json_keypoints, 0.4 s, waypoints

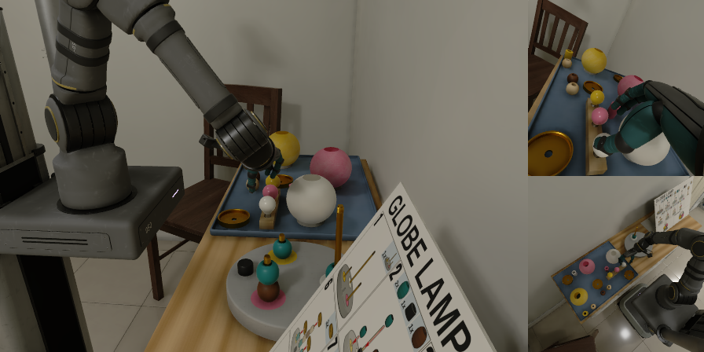R 381 65 106, -19 37 -91, 49 84 24, 47, tips 12 9 104, 17 69 105, 4 69 105. Base. Camera 479 -659 410, -12 92 -38, 99 12 -3
{"arm": {"points": [404.2, 20.2, 215.0, 364.6, 36.8, 98.0, 397.7, 92.8, 113.9], "thumb": [12.5, 9.4, 104.4], "index": [17.4, 68.9, 105.1], "middle": [3.6, 69.0, 105.2]}, "base": [0.0, 0.0, 0.000]}

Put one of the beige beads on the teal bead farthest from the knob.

{"arm": {"points": [397.7, 172.5, 164.6, 340.0, 185.8, 54.9, 363.6, 246.8, 70.5], "thumb": [12.5, 9.2, 104.4], "index": [17.3, 68.8, 105.1], "middle": [3.7, 69.1, 105.2]}, "base": [0.0, -0.1, 0.000]}
